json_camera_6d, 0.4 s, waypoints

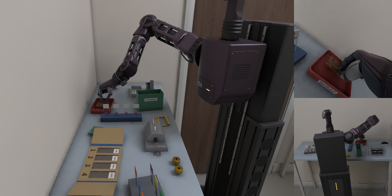R -212 9 1020, -17 90 41, -98 -17 -4, 2, tips 13 31 104, 20 45 106, 4 45 105, -8 35 47, -18 35 43. Base. Camera 476, 3 -91 -41
{"arm": {"position": [-0.212, 0.009, 1.020], "rotation": [-0.035, 0.407, -0.913, -0.984, -0.171, -0.039], "gripper": 0.002, "thumb": [0.013, 0.031, 0.104], "index": [0.020, 0.045, 0.106], "middle": [0.004, 0.045, 0.105], "ring": [-0.008, 0.035, 0.047], "little": [-0.018, 0.035, 0.043]}, "base": [0.000, 0.000, 0.000]}

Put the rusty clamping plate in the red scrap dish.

{"arm": {"position": [-0.212, 0.031, 1.030], "rotation": [-0.034, 0.405, -0.914, -0.984, -0.173, -0.040], "gripper": 0.000, "thumb": [0.013, 0.043, 0.100], "index": [0.018, 0.037, 0.103], "middle": [0.004, 0.040, 0.102], "ring": [-0.009, 0.036, 0.046], "little": [-0.018, 0.034, 0.043]}, "base": [0.000, 0.000, 0.000]}
